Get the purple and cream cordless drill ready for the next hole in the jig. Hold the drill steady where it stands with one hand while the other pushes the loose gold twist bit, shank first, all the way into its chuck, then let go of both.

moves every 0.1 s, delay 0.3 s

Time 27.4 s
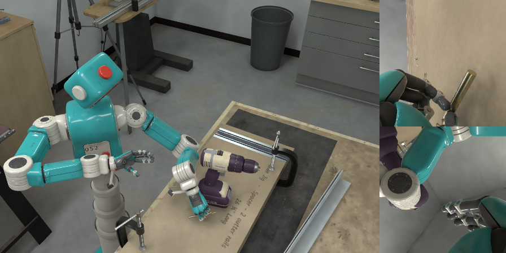C540 R468713460588494453547505588063t510493581i514570582m503570583r492571580l481569567e377708449 L513757449535593509476500597000t511478572i512465572m504471544r494473540l487476537e497741514

Rm500505497
Rm500502499
hold
hold
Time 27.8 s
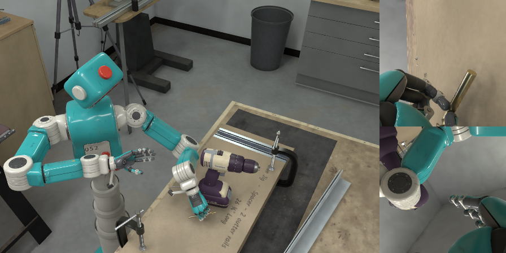C540 R468713460588493453547505588063t513510583i516584575m502590577r490587573l478577562e377708449 L513757449535593509476500597000t511478572i512465572m504471544r494473540l487476537e497741514

hold
hold
hold
L498490501499499497500
L497479501498498494500
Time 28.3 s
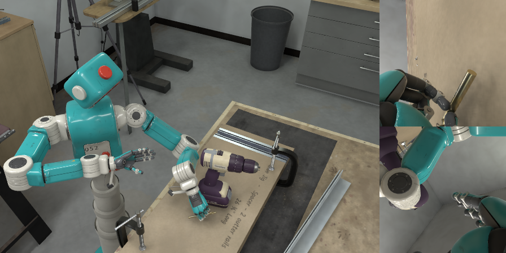C540 R468713460588494453547505588063t513510582i516587572m502591576r490587572l478577561e377708449 L513757449535593509476500597000t511478572i512465572m504471544r494473540l487476537e497741514

L496468500497497492500
L496460499495497491500
L498455499492498492500
L501453499491500495500
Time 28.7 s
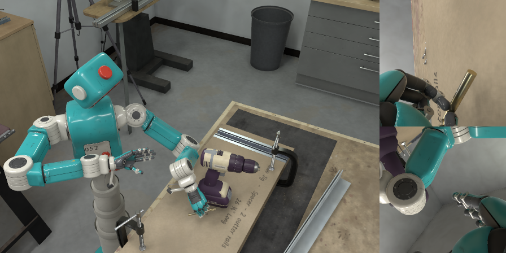C540 R468713460588494453547505588063t513510582i516587572m502591576r490587572l478577561e377708449 L513753449539592508475502597000t511478572i512465572m504471544r494473540l487476537e497740513

L506453499491502497500
L509454500490504499500
L514455501489505500500
L518457502489505500500
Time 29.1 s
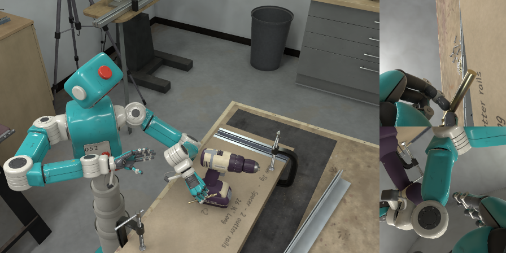C540 R468713460588493453547505588063t513510582i516587572m502591576r490587572l478577561e377708449 L513733447549587499473516595000t511478572i512465572m504471544r494473540l487476537e499735509

L522460504489505500500
R499499501 L526463507488506501500
R504500503 L530466510488505501500
R510500506 L534470513488504501500
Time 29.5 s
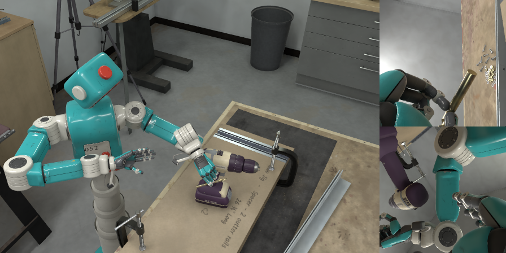C540 R468713460588493453547505588063t513510582i516587572m502591576r490587572l478577561e377708449 L520714447548586482480531593000t511478572i512465572m504471544r494473540l487476537e501728507

R517501508 L536477515488504501500
R523502510500499499500 L538482518488504501500
R527502511 L539489520487503501500
R528501512 L540495521486503501500
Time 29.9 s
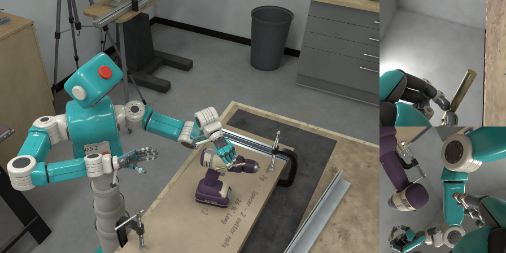C540 R471713461588493453547505588063t513510582i516587572m502591576r490587572l478577561e380708449 L534701451545582464486546588000t511478572i512465572m504471544r494473540l487476537e503722509

R528502514 L538502521486503501500
R528502514 L535508519486502501500
R527502513499500499500 L529514514486501500500
R526501511 L524518509486501499500
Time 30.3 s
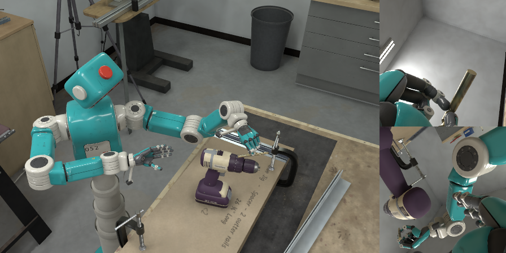C540 R483714466589493454546505589063t513510582i516587572m502591576r490587572l478577561e392709451 L551697459541574447489562578000t511478572i512465572m504471544r494473540l487476537e504718513

R522500508 L517519505488500499500
R518500505500501500500 L512518502491499499500
R513500502 L507515500493498499500
R509499500500501500500 L502512499495498499500
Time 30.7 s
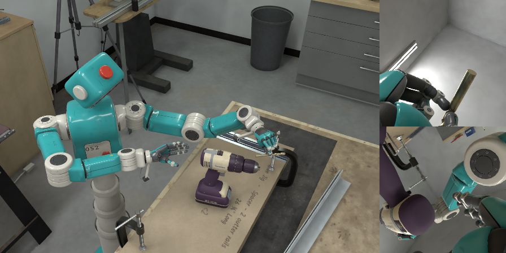C540 R496715471589492454546505588063t513510582i516587572m502591576r490587572l478577561e404710455 L564703464540561432491577564000t511478572i512465572m504471544r494473540l487476537e505717514

R504499500 L498507500
hold
hold
hold
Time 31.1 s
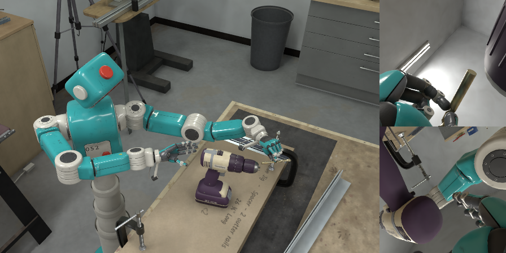C540 R502715471588492453547506588063t513510582i516587572m502591576r490587572l478577561e410711458 L569709463542554427491582556000t511478572i512465572m504471544r494473540l487476537e505716513

hold
R501499501t503496501i500501499l499502498 L496500501
R504498501t505494500 L496502501
R508498500499499500500t504494500l499501499 L496504502
R510498500498499500500t501494500i500502498 L495505502
R511498500498499499500t501495500 L495505502500500499500
